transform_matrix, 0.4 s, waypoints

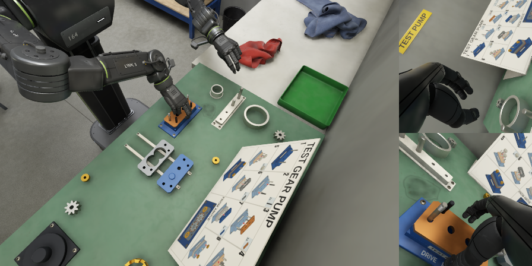R 509 19 52, 3 0 -100, 100 -6 3, 66, tips 13 -1 104, 20 78 105, 5 78 105, -9 34 55, -19 34 49. L 599 217 166, 69 1 -72, -62 51 -59, 22, tips 13 -22 104, 20 -57 105, 6 -57 105, -8 -34 55, -18 -33 50. Base. Camera 807 -302 690, -25 40 -88, 80 60 4
right matrix: 0.060 0.998 0.027 0.509 0.998 -0.060 -0.005 0.019 -0.003 0.027 -1.000 0.052; gripper: 0.066; thumb: 0.013 -0.001 0.104; index: 0.020 0.078 0.105; middle: 0.005 0.078 0.105; ring: -0.009 0.034 0.055; little: -0.019 0.034 0.049
left matrix: -0.361 -0.623 0.694 0.599 -0.861 0.509 0.009 0.217 -0.358 -0.594 -0.720 0.166; gripper: 0.022; thumb: 0.013 -0.022 0.104; index: 0.020 -0.057 0.105; middle: 0.006 -0.057 0.105; ring: -0.008 -0.034 0.055; little: -0.018 -0.033 0.050
base: 0.000 0.000 0.000

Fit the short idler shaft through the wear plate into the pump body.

right matrix: -0.009 0.993 0.117 0.513 0.997 0.017 -0.070 -0.028 -0.072 0.117 -0.991 0.097; gripper: 0.061; thumb: 0.012 0.004 0.104; index: 0.020 0.075 0.105; middle: 0.005 0.075 0.105; little: -0.018 0.033 0.050
left matrix: -0.446 -0.777 0.445 0.621 -0.861 0.508 0.023 0.210 -0.244 -0.372 -0.895 0.141
